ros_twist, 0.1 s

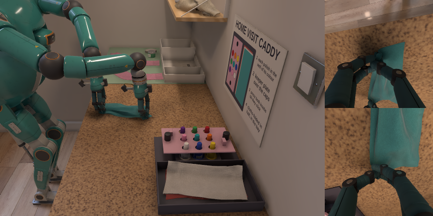R 627 -311 812, 11 0 -99, 20 98 2, 0, tips 0 -5 141, 12 -8 142, -12 7 145. L 441 -256 806, 11 -12 -99, 21 97 -9, 0, tips 0 -11 140, 12 -16 145, -12 -11 143. Base. Camera 637 -1259 1411, 6 85 -52, 100 -5 3

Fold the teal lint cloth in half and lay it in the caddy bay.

right_twist: {linear: {x: -0.001, y: -0.005, z: -0.004}, angular: {x: 0.00, y: 0.00, z: 0.00}}
right_gripper: {position: 0.000}
right_thumb: {thumb_x: 0.000, thumb_y: 0.000, thumb_z: 0.000}
right_index: {index_x: 0.000, index_y: 0.000, index_z: 0.000}
right_middle: {middle_x: 0.000, middle_y: 0.000, middle_z: 0.000}
left_twist: {linear: {x: 0.000, y: 0.000, z: 0.000}, angular: {x: 0.00, y: 0.00, z: 0.00}}
left_gripper: {position: 0.000}
left_thumb: {thumb_x: 0.000, thumb_y: 0.000, thumb_z: 0.000}
left_index: {index_x: 0.000, index_y: 0.000, index_z: 0.000}
left_middle: {middle_x: 0.000, middle_y: 0.000, middle_z: 0.000}
cmd_vel: {linear: {x: 0.000, y: 0.000}, angular: {z: 0.00}}
